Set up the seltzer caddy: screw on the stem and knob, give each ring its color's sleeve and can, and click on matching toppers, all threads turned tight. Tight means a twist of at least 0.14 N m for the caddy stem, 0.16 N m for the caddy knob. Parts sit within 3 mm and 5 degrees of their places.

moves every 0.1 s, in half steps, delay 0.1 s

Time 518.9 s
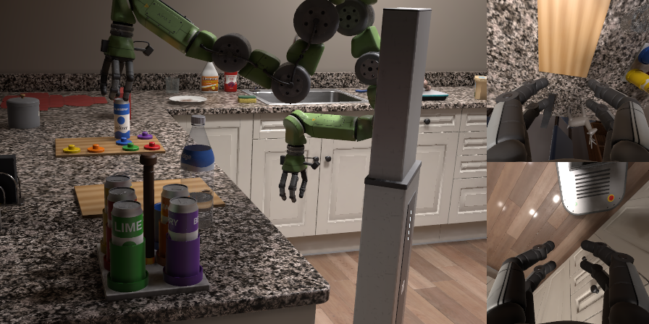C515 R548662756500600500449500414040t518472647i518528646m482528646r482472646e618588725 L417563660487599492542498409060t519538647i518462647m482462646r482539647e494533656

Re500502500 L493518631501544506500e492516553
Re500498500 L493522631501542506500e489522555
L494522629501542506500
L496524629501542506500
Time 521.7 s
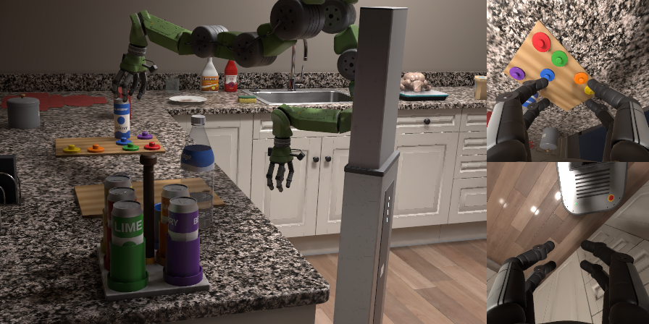C515 R538663789500600500449500414040t518472647i518528646m482528646r482472646e608588757 L402584785478597512453500412060t519538647i518462647m482462646r482539647e476532729

B543450501
B541454500
B537458501
B532465501
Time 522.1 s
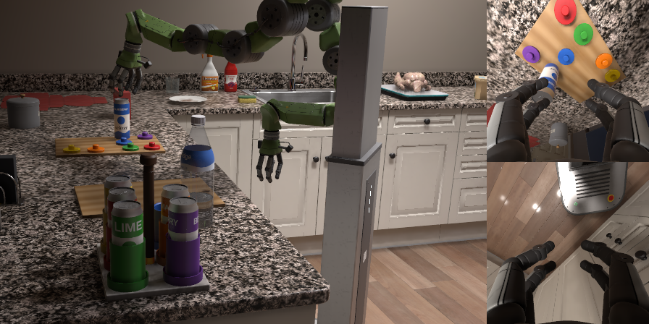C515 R529663815500600500449500414040t518472647i518528646m482528646r482472646e599588783 L394584811478597512453500412060t519538647i518462647m482462646r482539647e468532755

B525472501
B518480500
B509488500
hold
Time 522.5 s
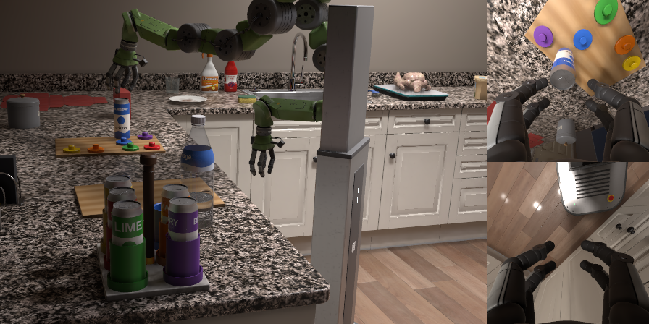C515 R524663831500600500450500414040t518472647i518528646m482528646r482472646e594588799 L388584827478597511453500412060t519538647i518462647m482462646r482539647e463532771

hold
hold
hold
hold
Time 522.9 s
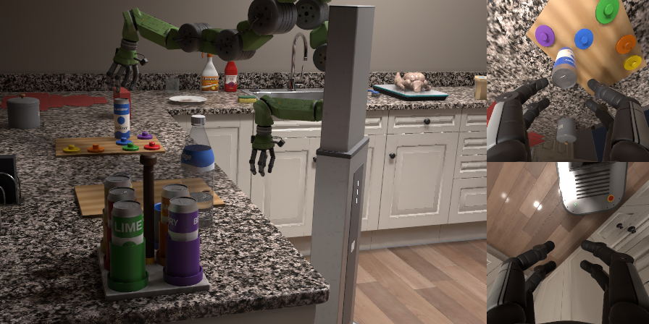C515 R524662831500600500450500414040t518472647i518528646m482528646r482472646e594588800 L389583827478597512453500412060t519538647i518462647m482462646r482539647e462532772

hold
hold
hold
hold
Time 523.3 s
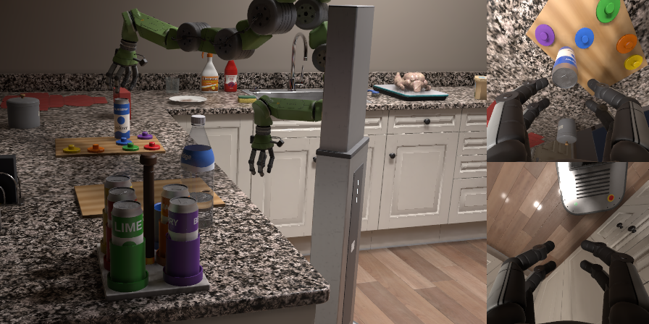C515 R523663832500600500450500414040t518472647i518528646m482528646r482472646e594588800 L388584828478597511453500412060t519538647i518462647m482462646r482539647e462532772

hold
L504514501
L505528507
L505524507
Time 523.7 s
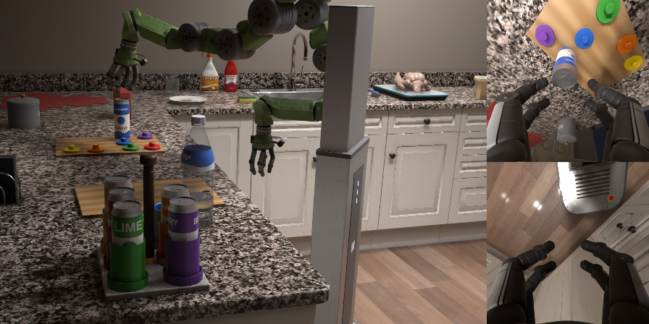C515 R524662831500600500450500414040t518472647i518528646m482528646r482472646e594588800 L388585828478597512453500412060t519538647i518462647m482462646r482539647e462532772

hold
hold
hold
hold
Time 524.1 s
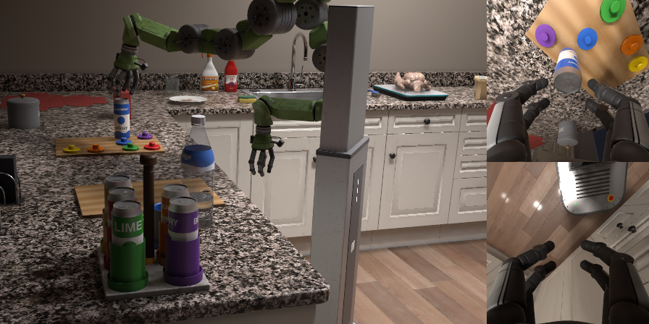C515 R524663832500600500450500414040t518472647i518528646m482528646r482472646e594588800 L389588829478597511453500412060t519538647i518462647m482462646r482539647e463533773

hold
L501498496
L501498494
hold
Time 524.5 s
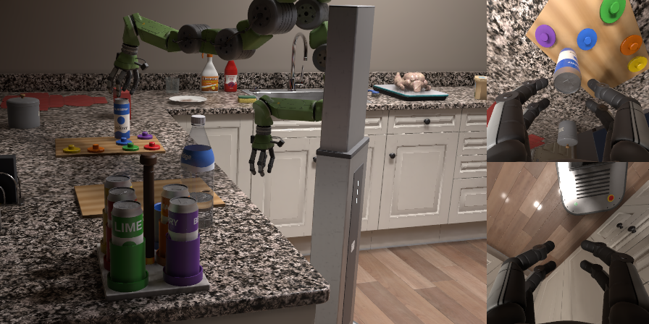C515 R524662832500600500450500414040t518472647i518528646m482528646r482472646e594588800 L389588829478597512453500412060t519538647i518462647m482462646r482539647e463533773

hold
hold
L502516500500502500500
L504536503
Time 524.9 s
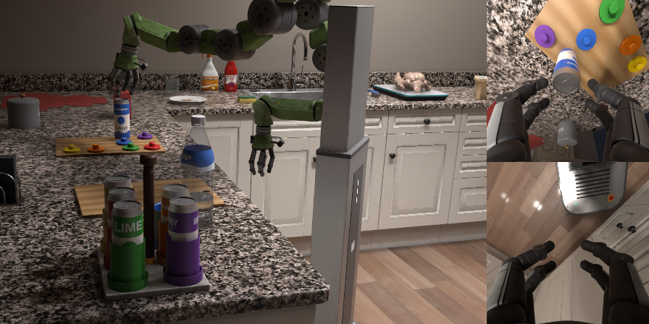C515 R524662832500600500450500414040t518472647i518528646m482528646r482472646e594588800 L389588828478597512453500412060t519538647i518462647m482462646r482539647e463534773

L504548501
L502546498
L502538498
L502528498
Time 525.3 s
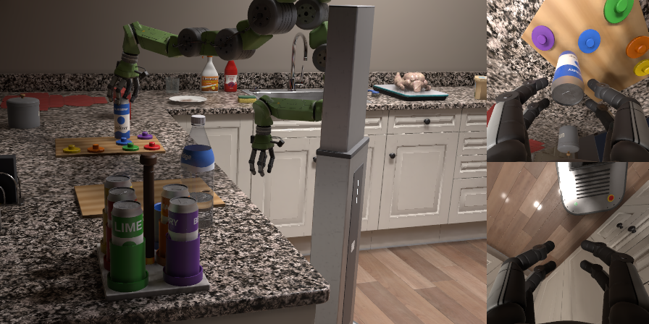C515 R524663832500600500450500414040t518472647i518528646m482528646r482472646e594588800 L389597829478597512452500412060t519538647i518462647m482462646r482539647e463536773

L502514498
L503504496
hold
hold
Lt500497500i500503500m500503500r500497500
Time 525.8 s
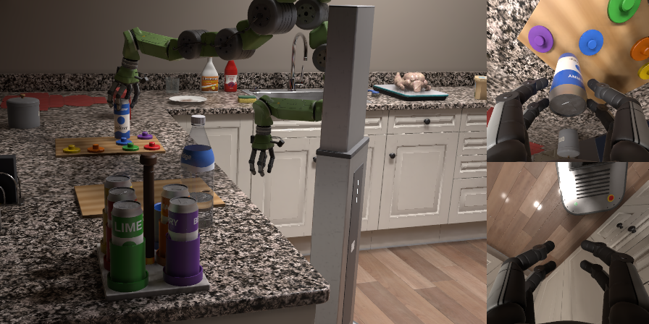C515 R524662832500600500450500414040t518472647i518528646m482528646r482472646e594588800 L389601829478597512452500412060t519538647i518462647m482462646r482538647e463538773

Lt500491500i500508500m500508500r500492500
Lt500488500i500512500m500512500r500488500
Lt500489500i500512500m500512500r500488500
Lt500496499i500506498m500506499r500494499
Lt500489496i500516495m500517495r500486495
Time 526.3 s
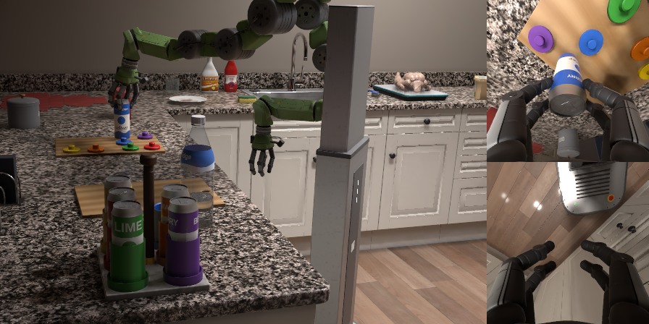C515 R524662832500600500450500414040t518472647i518528646m482528646r482472646e594588800 L389601829478597512452500412043t519529647i518470647m482469647r482529647e463538773

Lt500481493i500526490m500528490r500475491
Lt500480493i500527490m500529490r500473490
Lt499481493m500528490r500474491
hold
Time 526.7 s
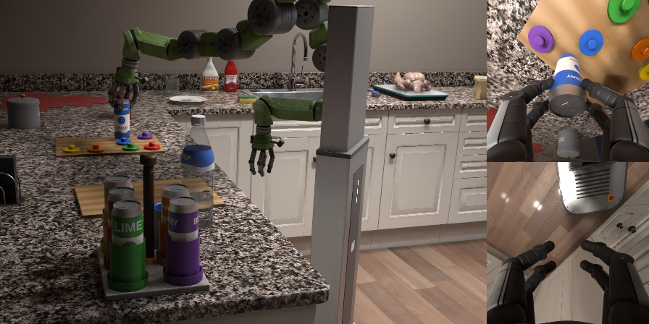C515 R524663832500600500450500414040t518472647i518528646m482528646r482472646e594588800 L389601829478597512452500412039t519528646i518472646m482471646r482528646e463538773

Lr500475491
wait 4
L502496498
hold
hold
L503466495
L504434489500498500500
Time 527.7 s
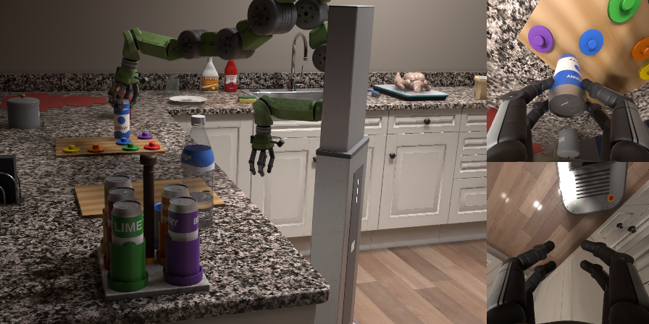C515 R524662832500600500450500414040t518472647i518528646m482528646r482472646e594588800 L389601829478597512452500412039t519527646i518472646m482471646r482527646e463538773

L507408463502492500500
L514404431500486500500
L516418397500482500500
L516440377500478500500
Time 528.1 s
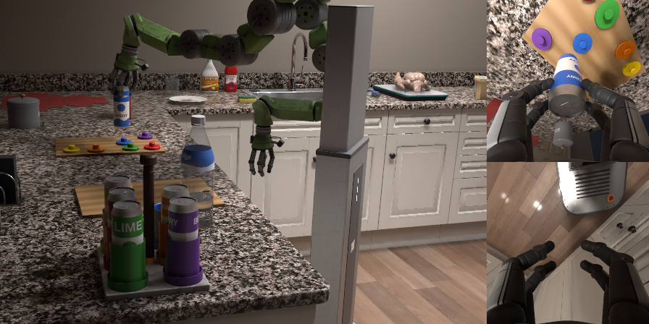C515 R524663832500600500450500414040t518472647i518528646m482528646r482472646e594588800 L390585822477597511457500410039t519527646i518472646m482471646r482527646e465537769

L519462363500476500500
L519472363500474502500e532532433
L519480361500472502500e529532434
L519482361500470500500
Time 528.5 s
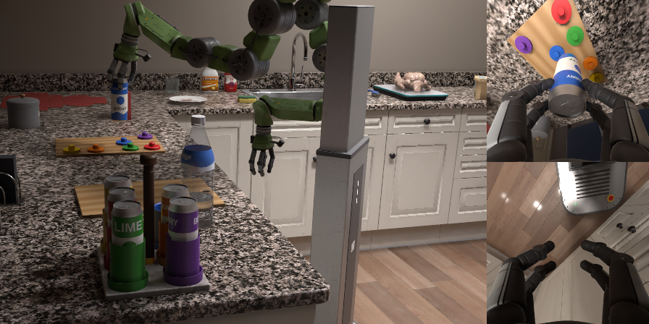C515 R524662831500600500450500414040t518472647i518528646m482528646r482472646e594588800 L393576796474596508472501404039t519527646i518472646m482471646r482527646e471544754

L519484363498468500500
L517484363498468502500
L517482363498466502500
L515480360500464502500
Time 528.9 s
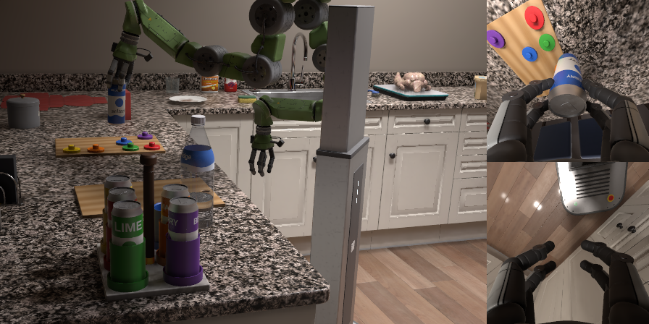C515 R524662832500600500450500414040t518472647i518528646m482528646r482472646e594588800 L397573768472596502494501400039t519527646i518472646m482471646r482527646e478548741

L516480360500464502500
L516480360498464502500
Re498500500 L517478365498462502500e508508459
L519478365498462502500e502508460
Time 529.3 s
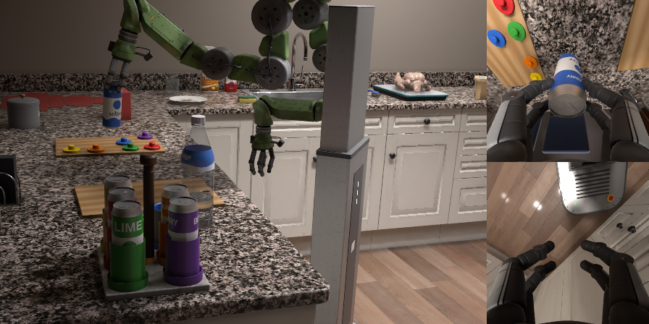C515 R524662831500600500450500414040t518472647i518528646m482528646r482472646e594588800 L399570739471596495519501402039t519527646i518472646m482471646r482527646e484548730

L519478363498462502500
L521476365498460502500e502492460
L525476366498460500500e496492460
L525474366498462500500e492490458
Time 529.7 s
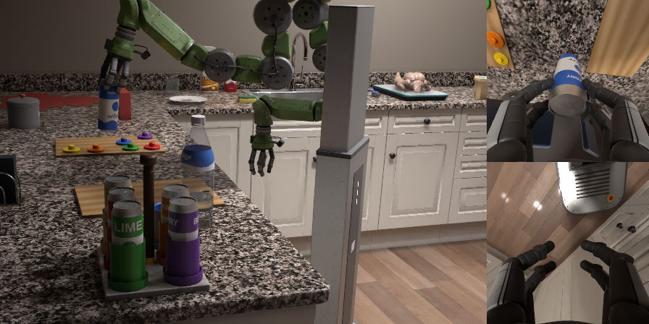C515 R524662831500600500450500414040t518472647i518528646m482528646r482472646e594588800 L403566710472595487545501411039t519527646i518472646m482471646r482527646e484549722

L526478369498462500500
L528478369498462500500t499482494i501525491m501529489r501475491
L530480367498462500500
L530478367500462500500
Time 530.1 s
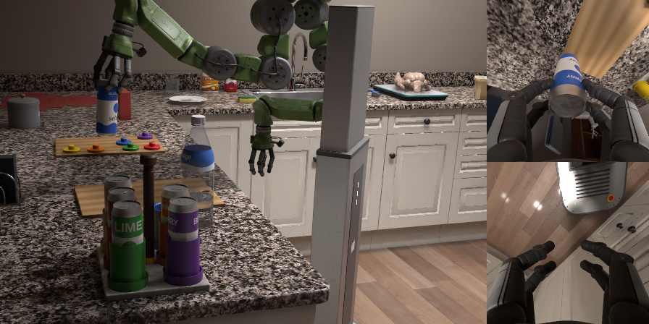C515 R524662831500600500450500414040t518472647i518528646m482528646r482472646e593588800 L408562682478595480568500427039t519527646i518472646m482471646r482527646e483546712

L532478368500464500500
L534478368500464500500
L538478371500466500500
L542476372500466498500
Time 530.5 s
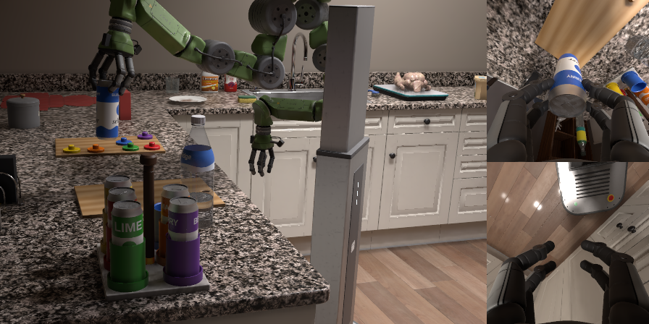C515 R524662831500600500450500414040t518472647i518528646m482528646r482472646e593588800 L414559654484596476585501447039t519527646i518472646m482471646r482527646e481540700

L545474374500466498500
L551474378500468500500
L559472379500468500500
L562472382502468500500
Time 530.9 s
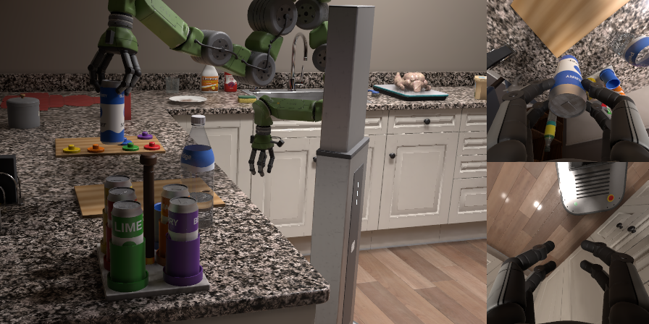C515 R524662831500600500450500414040t518472647i518528646m482528646r482472646e593588800 L424554623493597475596500472038t519527646i518473646m482471646r482528646e479530682

L570472385502470500500
L576476387500470500500
L581486392500470500500
L584496394500470500500
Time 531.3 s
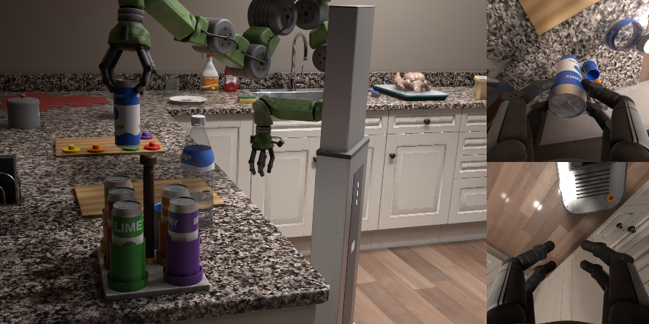C515 R524662831500600500450500414040t518472647i518528646m482528646r482472646e593588800 L437550602498597476600500491038t519527646i518473645m482471646r482528646e481523671

L587518403500472502500
L584540415500474502500i501524492m501528489r501475491
L570572434500478500500
L550590455498484500500
